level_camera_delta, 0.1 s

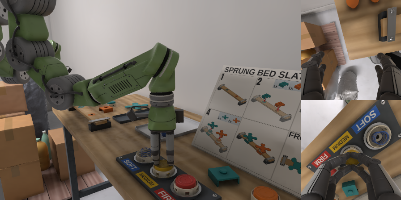R 26 296 549, 1 100 -1, 11 1 99, 0, tips 18 -6 146, 18 7 146, -18 6 146, -18 -6 146. L -550 260 1325, 0 100 0, 31 -1 -95, 126, tips 18 74 147, 18 -74 147, -18 -74 147, -18 74 147. Base. Camera 347, -1 24 97, 100 3 0

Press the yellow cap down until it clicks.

R497511503501500501500t500506496i500491495m500489494r500511494 L502499499500500500500 B500500500
